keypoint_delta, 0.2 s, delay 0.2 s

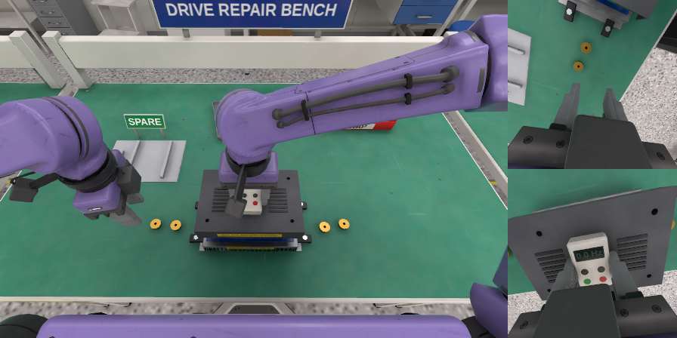R -8 420 219, 0 100 0, 100 0 -1, 47. L -229 402 182, 0 100 0, 18 0 -98, 36. Base. Head 0 56. Camera 571, 0 82 57, 100 0 0

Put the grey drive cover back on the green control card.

R500511500517500499482500500 L500500500 B500500500 E500500
